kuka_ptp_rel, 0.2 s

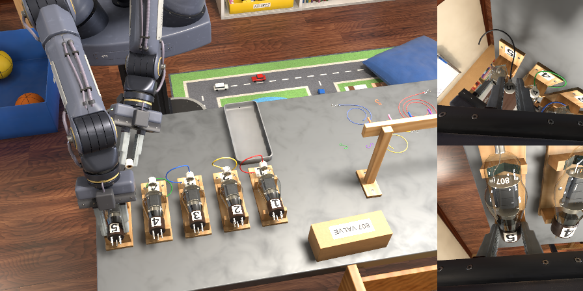R joints -17 77 -17 34 -10 55 17, 746 -81 859, 34 0 -94, 0 100 0, 34. L joints -38 58 -21 106 7 -29 34, 587 -42 874, 76 -29 -58, -5 87 -49, 17. Torso joints 502. Camera 1323 52 1768, -64 10 -77, 17 99 -1

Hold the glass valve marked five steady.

R: GRIP(0.0)
L: PTP_REL {A1 -1.16, A2 2.04, A3 -0.77, A4 -0.75, A5 1.29, A6 -3.65, A7 -0.13}
L: GRIP(0.0)
